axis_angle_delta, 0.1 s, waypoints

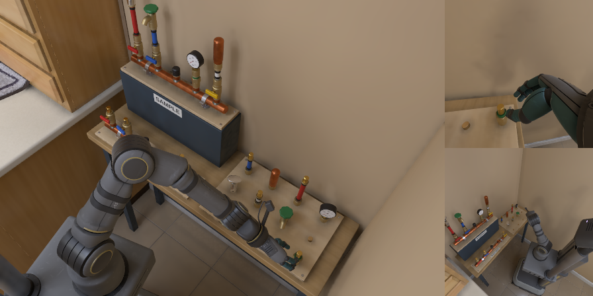R 308 -461 98, 48 -47 -74, -70 -71 0, 28, tips 13 19 104, 18 60 106, 4 59 106. Base. Camera -172 -410 1105, 58 21 -78, 38 -92 4

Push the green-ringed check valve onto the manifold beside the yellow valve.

position: 0.6 -0.5 -0.8; gripper: 2.8; thumb: 0.0 0.0 0.0; index: 0.0 0.0 0.0; middle: 0.0 0.0 0.0
base: 0.0 0.0 0.0
